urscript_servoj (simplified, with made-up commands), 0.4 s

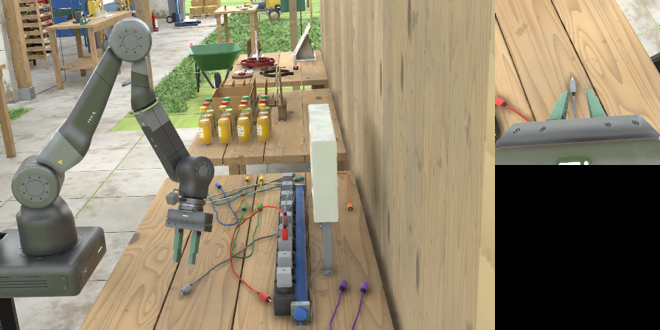R joints -13 46 111 -33 43 151, 428 -56 80, -15 -41 -90, -94 34 0, 33. Torso joints 503. Base. Camera 742 -1509 794, -9 95 -31, 100 7 -7
servoj([-0.2235, 0.8002, 1.9460, -0.5770, 0.7420, 2.6437])
rq_move(178)
set_torso([0.503])
set_base([0.000, 0.000, 0.0000])

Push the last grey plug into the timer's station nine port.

servoj([-0.1716, 0.8920, 1.9476, -0.6799, 0.6555, 2.7002])
